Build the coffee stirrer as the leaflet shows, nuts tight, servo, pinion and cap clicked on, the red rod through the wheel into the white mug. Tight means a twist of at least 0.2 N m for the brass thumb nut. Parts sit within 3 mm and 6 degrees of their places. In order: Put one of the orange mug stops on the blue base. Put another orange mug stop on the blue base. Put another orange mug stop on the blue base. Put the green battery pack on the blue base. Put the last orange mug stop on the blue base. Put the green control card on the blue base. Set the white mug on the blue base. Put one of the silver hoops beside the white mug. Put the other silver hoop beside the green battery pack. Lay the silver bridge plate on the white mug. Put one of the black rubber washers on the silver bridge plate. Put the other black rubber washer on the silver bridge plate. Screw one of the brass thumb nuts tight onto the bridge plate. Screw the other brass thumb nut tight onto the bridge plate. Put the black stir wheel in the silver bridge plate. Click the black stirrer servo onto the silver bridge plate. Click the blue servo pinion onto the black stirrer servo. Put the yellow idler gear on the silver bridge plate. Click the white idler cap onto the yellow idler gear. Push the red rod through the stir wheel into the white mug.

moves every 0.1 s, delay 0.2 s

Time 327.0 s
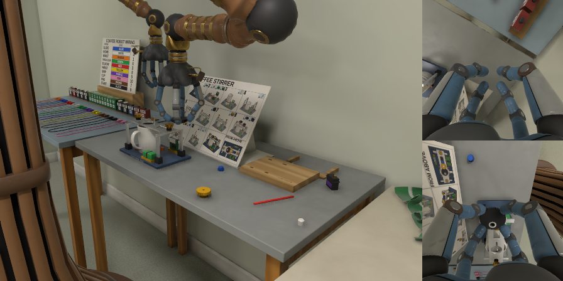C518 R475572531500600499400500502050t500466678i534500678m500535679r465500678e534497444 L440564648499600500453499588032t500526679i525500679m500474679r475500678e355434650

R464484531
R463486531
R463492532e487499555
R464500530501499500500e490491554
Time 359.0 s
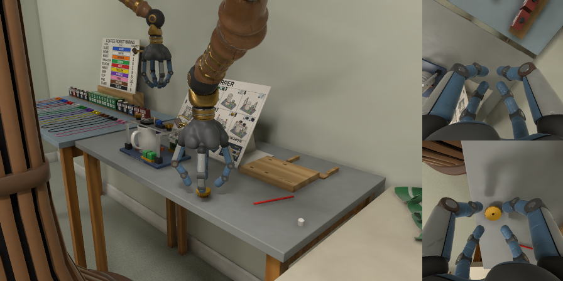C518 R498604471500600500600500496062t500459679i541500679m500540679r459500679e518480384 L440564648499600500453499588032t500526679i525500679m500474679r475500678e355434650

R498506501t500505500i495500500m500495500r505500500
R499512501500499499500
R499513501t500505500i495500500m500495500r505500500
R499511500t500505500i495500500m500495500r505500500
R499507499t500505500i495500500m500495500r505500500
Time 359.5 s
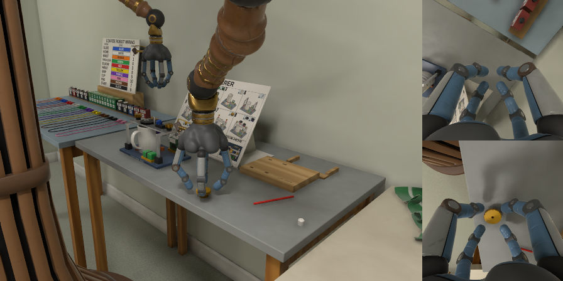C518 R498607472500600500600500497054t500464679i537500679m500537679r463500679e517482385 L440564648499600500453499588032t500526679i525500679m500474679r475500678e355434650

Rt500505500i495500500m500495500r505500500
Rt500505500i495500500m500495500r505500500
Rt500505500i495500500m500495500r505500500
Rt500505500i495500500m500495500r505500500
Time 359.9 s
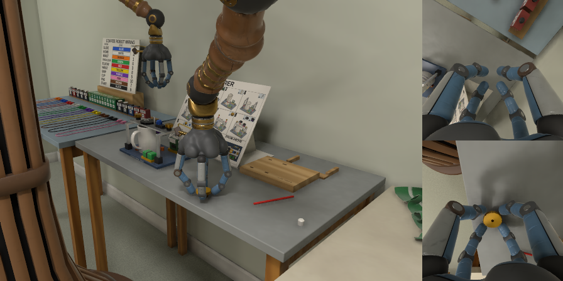C518 R498610472500600500600500497042t500470679i531500679m500531679r469500679e517484386 L440564648499600500453499588032t500526679i525500679m500474679r475500678e355434650

Rt500505500i495500500m500494500r505500500
Rt500500499i497500500m500500499r500500499
Rt500505498i494500497m500493497r507500497
R499500500t500509496i489500494m500487494r512500494
Rm500488494
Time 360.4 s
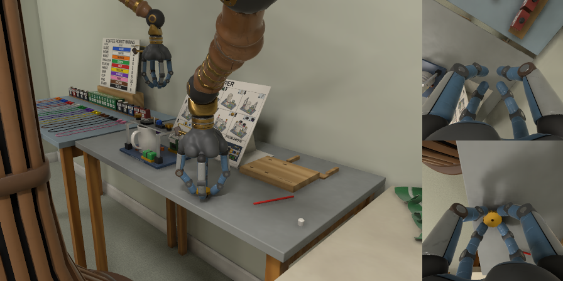C518 R498610472500600500600500497035t500473680i527500680m500528680r472500680e517484386 L440564648499600500453499588032t500526679i525500679m500474679r475500678e355434650

hold
hold
Rm500489495
hold
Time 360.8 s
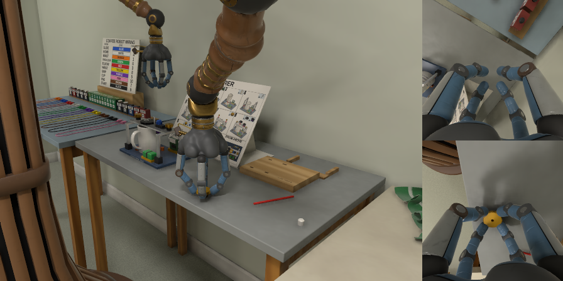C518 R498610472500600500600500497033t500474679i526500679m500527679r473500679e517484386 L440564648499600500453499588032t500526679i525500679m500474679r475500678e355434650

hold
R499487500e506491502
R497474503
R490469515
R483469528t500509495i489500494m500488494r512500494
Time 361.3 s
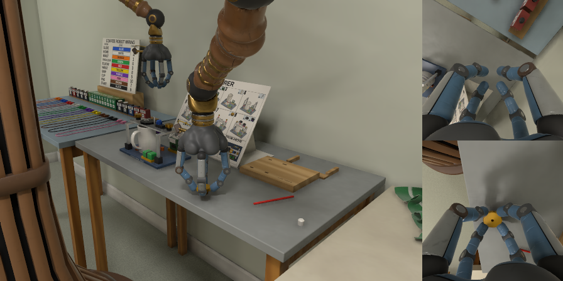C518 R498606472501600500600499497033t500474679i526500679m500527679r473500679e518483386 L440564648499600500453499588032t500526679i525500679m500474679r475500678e355434650

R478472537t500510495i487500494m500486494r514500494e515515529
R475476541t500511494i486500493m500485493r515500493e516521537
R474478543e513526541
R475478542t500510495e511526543
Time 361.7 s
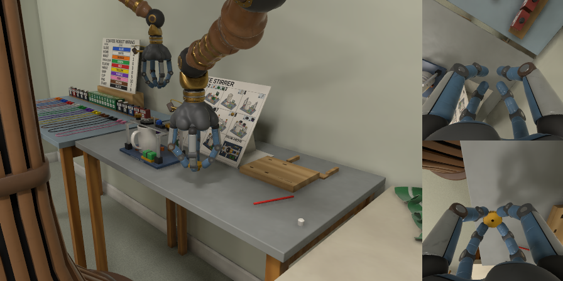C518 R491593485500600500600500497033t500475679i526500678m500527679r473500679e522483392 L440564648499600500453499588032t500526679i525500679m500474679r475500678e355434650

R475477541e509526546
R475477540e507526548
R475478541500500500500t500509496i488500494m499486494r513500494e505525551
R475478541t500510495i486500493m499484493r515500493e502524553
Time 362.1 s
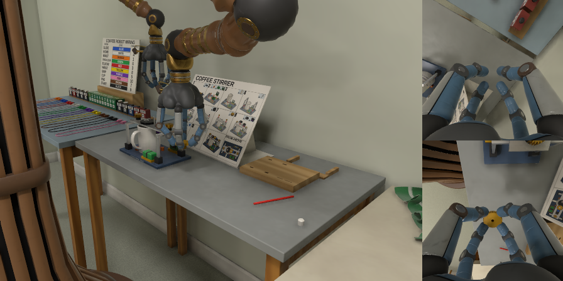C518 R480583504500600500600500497033t500475679i526500678m500527679r473500679e526495410 L440564648499600500453499588032t500526679i525500679m500474679r475500678e355433650

R476478541e499523555
R476478540e497521556
R475478540e495518557
R475478540e492515558
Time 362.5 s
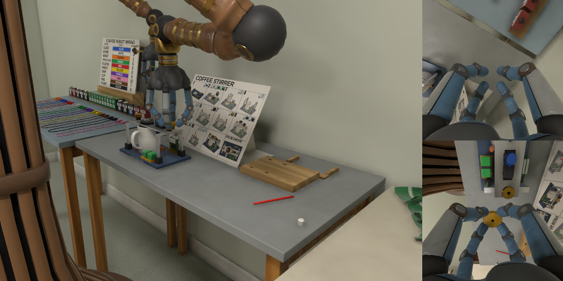C518 R469574522500600499600500497033t500475679i526500678m500527679r473500679e527505433 L440565648499600500453499588032t500526679i525500679m500474679r475500678e355433650

R476478540e490512558
R476481539e490506557
R478493537e498493553
R482507531e500490542
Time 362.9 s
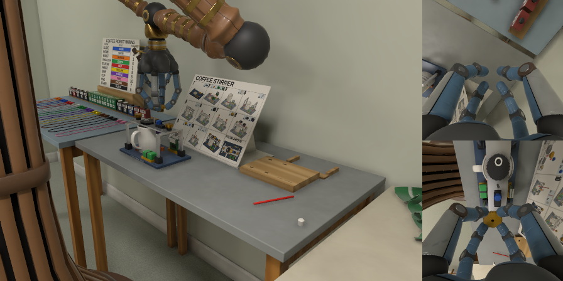C518 R458564540500600499600500497033t500475679i526500678m500527679r473500679e523513459 L440564648499600500453499588032t500526679i525500679m500474679r475500678e355433650

R490517517e498497518
R497521504e498503499
R500514497
R501504497
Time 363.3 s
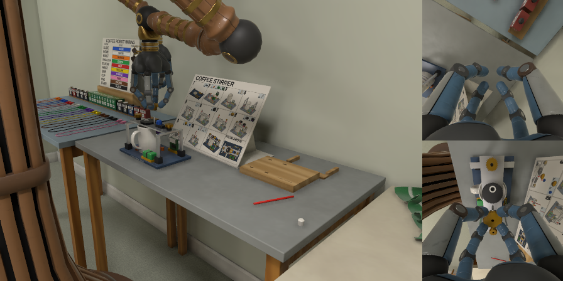C518 R451568552501600499600499497033t500475679i526500678m500527679r473500679e521511477 L439565648499600500453500588032t500526679i525500679m500474679r475500678e355433650

hold
R500500499
hold
hold
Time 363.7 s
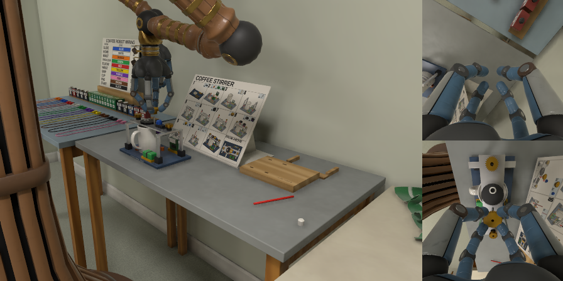C518 R451570551500600500600500497033t500475679i526500678m500527679r473500679e521512476 L440564648499600500453499588032t500526679i525500679m500474679r475500678e355433650

hold
R501500497
hold
hold
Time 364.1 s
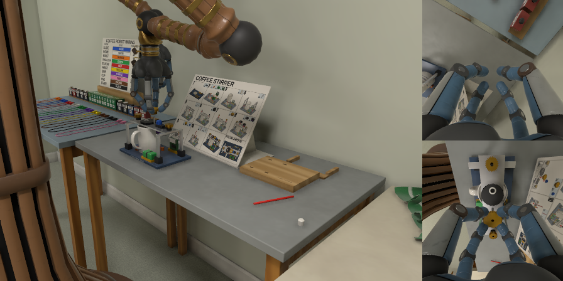C518 R451570552500600500600500497033t500475679i526500678m500527679r473500679e521512476 L439564648499600500453499588032t500526679i525500679m500474679r475500678e354433650

hold
R500500499
R500503499
R500505498
R500505498
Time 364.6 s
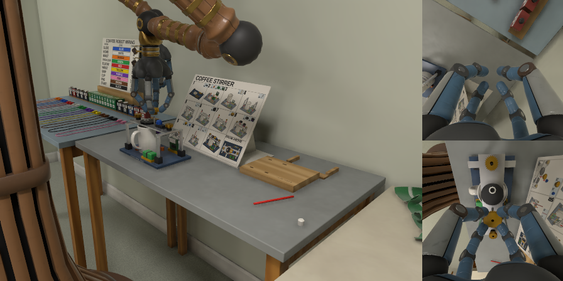C518 R451571551500600500600500497033t500475679i526500678m500527679r473500679e521512475 L439564648499600500453499588032t500526679i525500679m500474679r475500678e355433650

R500504499
R500504499
R500504499
R500504498
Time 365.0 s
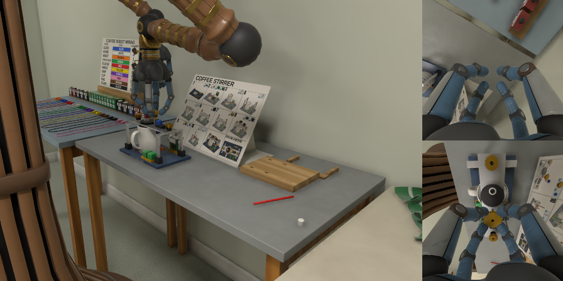C518 R451573551500600500600500497033t500475679i526500678m500527679r473500679e520513475 L439564648499600500453499588032t500526679i525500679m500474679r475500678e355433650

R500505498
R500505499
R500504499i487499494m500484492
R500504498
